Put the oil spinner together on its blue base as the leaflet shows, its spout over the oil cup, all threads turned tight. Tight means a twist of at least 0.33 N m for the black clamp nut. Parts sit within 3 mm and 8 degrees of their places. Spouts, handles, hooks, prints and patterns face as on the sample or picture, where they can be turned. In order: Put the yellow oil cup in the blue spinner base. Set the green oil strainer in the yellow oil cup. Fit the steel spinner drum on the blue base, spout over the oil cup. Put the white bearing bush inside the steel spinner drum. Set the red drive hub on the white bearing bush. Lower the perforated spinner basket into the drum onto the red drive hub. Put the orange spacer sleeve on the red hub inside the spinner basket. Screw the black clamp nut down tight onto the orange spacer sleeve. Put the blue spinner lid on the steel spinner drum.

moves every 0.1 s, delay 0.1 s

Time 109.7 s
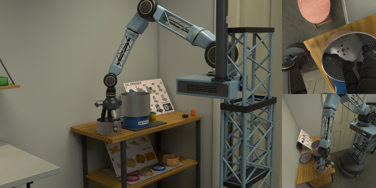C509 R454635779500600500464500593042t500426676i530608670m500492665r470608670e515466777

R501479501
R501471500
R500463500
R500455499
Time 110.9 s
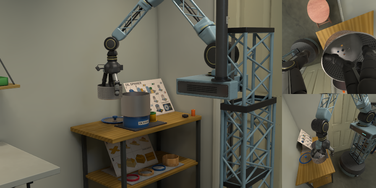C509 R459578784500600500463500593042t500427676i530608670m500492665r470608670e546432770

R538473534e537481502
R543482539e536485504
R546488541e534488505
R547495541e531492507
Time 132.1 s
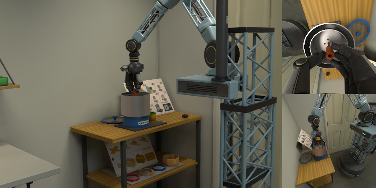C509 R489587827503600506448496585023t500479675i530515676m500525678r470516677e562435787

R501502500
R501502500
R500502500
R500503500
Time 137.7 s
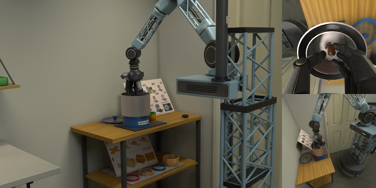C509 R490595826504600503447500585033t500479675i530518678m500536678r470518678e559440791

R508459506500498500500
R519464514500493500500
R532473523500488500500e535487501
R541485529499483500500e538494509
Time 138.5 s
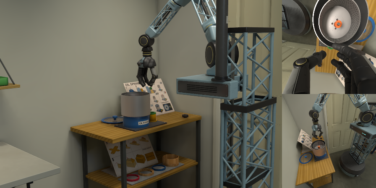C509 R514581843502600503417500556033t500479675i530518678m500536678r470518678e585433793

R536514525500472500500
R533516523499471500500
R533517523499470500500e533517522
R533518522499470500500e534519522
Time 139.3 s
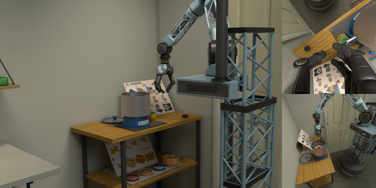C509 R542596862499600502403500475033t500479675i530518678m500536678r470518678e611448809

R530522521500470499500
R530524521500471499500
R530525522500472500500
R531527522499473500500
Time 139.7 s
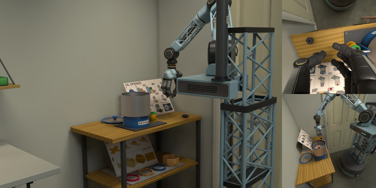C509 R554605871499600501422500438033t500479675i530518678m500536678r470518678e624459816

R532529522500473499500
R532532522500475499500e526535514
R531535523500478499500e525537514
R531537523500482500500
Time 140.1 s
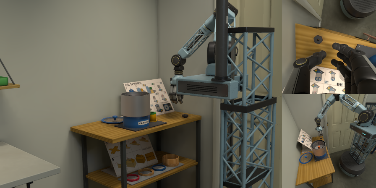C509 R568618880500600499448499414033t500479675i530518678m500536678r470518678e635473822

R527537520501486500500
R518533513501492500500
R510526506501496499500
R503516502
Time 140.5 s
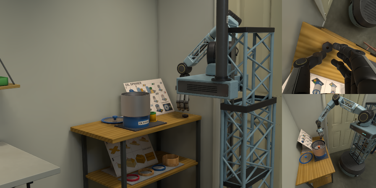C509 R576632886500600499461499408033t500479675i530518678m500536678r470518678e639485826

R500507500
R500502500
hold
hold
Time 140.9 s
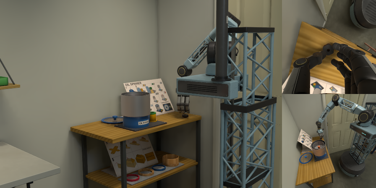C509 R576634886500600500461500408033t500479675i530518678m500536678r470518678e638486827

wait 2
R500501500t500493501i500507500m500489500r500507500
R500502500t500489501i500511500m500493500r500510500
R501505500t500487501i500513500m500498500r500513500
R501507501t500486500i500513500m500506500r500513500
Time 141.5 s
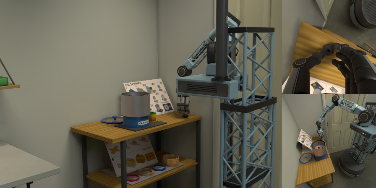C509 R576635886501600500461500408033t500473676i530525678m500529678r470525678e638486827

R501510501t500488500i500512500m500509500r500512500e503509502
R500511501i500508500
R500514500t500495500
R500514500
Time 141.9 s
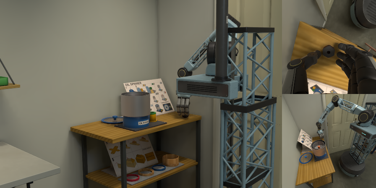C509 R577639886500600500461500408053t500461676i530538678m500538679r470538678e638490828

R500510500
R500505500
hold
hold
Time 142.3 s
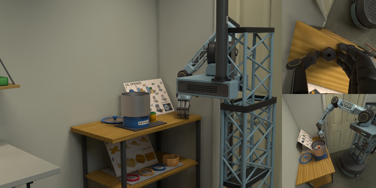C509 R577643886501600500461500408056t500460676i530539678m500538679r470539678e638492829

hold
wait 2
R500501500t500504500i500496500m500496500r500496500
Rt500507500i500493500m500492500r500493500
R500501499t500511500i500490500m500489500r500490500
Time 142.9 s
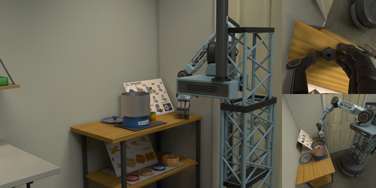C509 R577643886501600500461500408053t500461676i530537678m500537679r470537678e637492829

Rt500512500i500488500m500488500r500489500
Ri500488500m500492500r500488500
Rt500499499i500488500m500499499r500488500
R500501500i500488500r500488500
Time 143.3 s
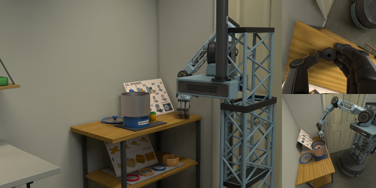C509 R577643886500600500461500408041t500467677i530524678m500532680r470525678e638492829

Rt500507498i500500499m500494498r500500499
Rt500515496i500500498m500491498r500500498
Rt500522494i500498497m500487497r500499497
R500497500t500521494m500485497r500496498
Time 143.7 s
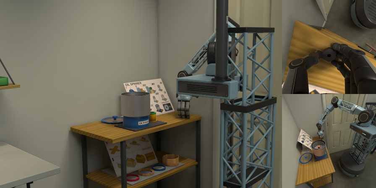C509 R577643886500600500461500408040t500469676i530519677m500532679r470520677e638492829

R499493499t500518495m500483496
R497486498500499500500t500515495m500479494
R494479496500498500500i500499500m500477494
R488473492500496500500
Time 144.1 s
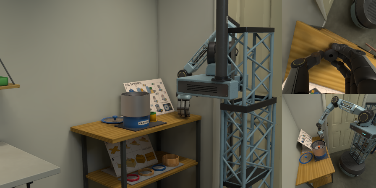C509 R576640886500600500462500408039t500474675i530516675m500536680r470517676e637488828

R482469487500494500500e500479492
R475466483499490500500e497479492
R472464481499487500500e494478492
R468463479499483500500e492477492
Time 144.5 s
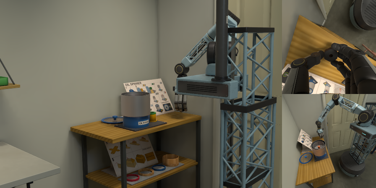C509 R568626880500600500472500404039t500474675i530515676m500536680r470517676e636479824

R467464477499480500500e492480493
R466466477498477500500e492483494
R467468478498476500500e492487496
R467470478498475500500e492490497
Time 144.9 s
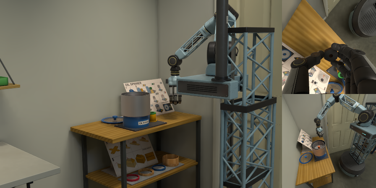C509 R554612871500600499502499400039t500474675i530515676m500536680r470517676e632471822

R468471479499475500500t500513496r500498499e491491497
R468473478499474500500e489492498
R467473478499474499500e488494499
R467475478498474499500e487495500
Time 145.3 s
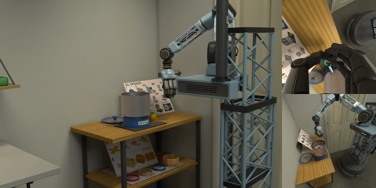C509 R541600862501600498538498407039t500473675i530515676m500536680r470517675e628467821

R466476477498474499500e485496501
R466476477499474499500e484496501
R465477476499474499500
R464478475499475499500
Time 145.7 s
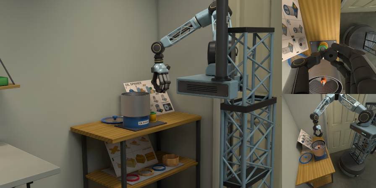C509 R527589853504600498569496428039t500473675i530515676m500536680r470517675e621466821

R462479475499475499500
R460481473499476499500
R458485472499478499500e472503504
R456492470499480500500e468508506
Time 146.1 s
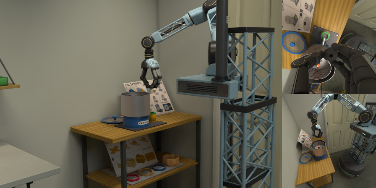C509 R511581843506600498590494456039t500473675i530515676m500536680r470517675e609465822

R454500470500482500500e463510506
R457512471500486500500e460513506
R462521475500490500500e462517507
R476525484500494500500
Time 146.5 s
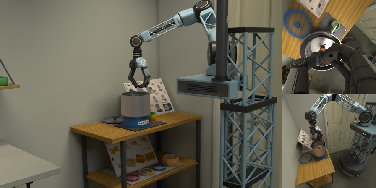C509 R493583831507600499597493478039t500473675i530515676m500536680r470517675e594470825

R488522492
R497515498
R500507499
hold
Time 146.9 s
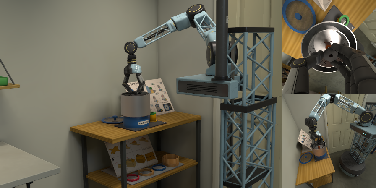C509 R488591828507600500598493482039t500473675i530515676m500536680r470517675e589474826

R500501500
Rt500512496m500476493
hold
hold
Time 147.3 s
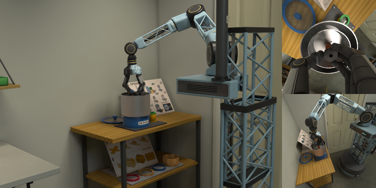C509 R488591828507600499598493482039t500473675i530515676m500536680r470517675e589474826

hold
R500502501
R500504502
R500504502
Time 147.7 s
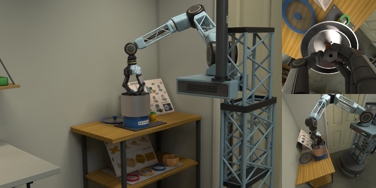C509 R488592828507600499598493482039t500473675i530515676m500535679r470516675e589475826

R500503501
hold
hold
hold
R500500500
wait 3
